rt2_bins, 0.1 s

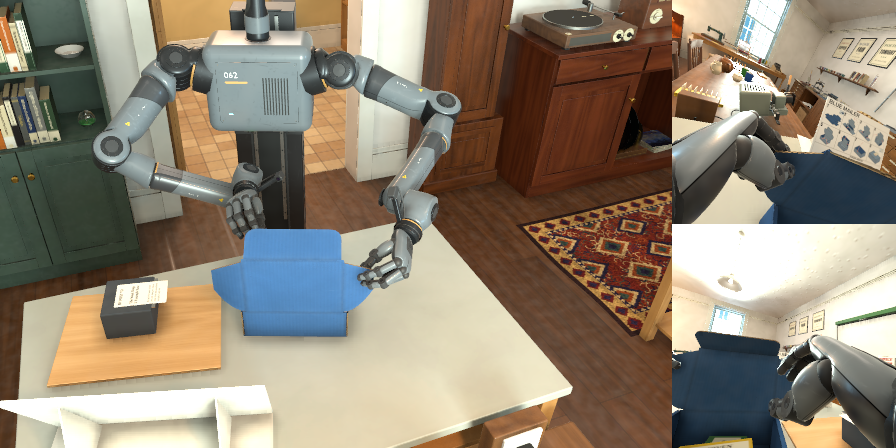R 501 25 980, 79 36 -49, 60 -35 72, 36, tips 17 21 123, 26 73 125, 6 74 124, -15 73 121. L 665 271 981, 32 -84 -43, -94 -35 -2, 0, tips 17 -36 123, 24 -50 124, 6 -52 123, -14 -43 56. Base. Camera 1665 204 1829, -81 0 -58, 0 100 1

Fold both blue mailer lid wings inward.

0 133 120 128 137 137 132 159 128 128 128 128 128 128 128 128 128 128 128 128 128 128 128 128 128 128 255 128 128 128 128 128 128 128 128 128 128 128 128 128 128 128
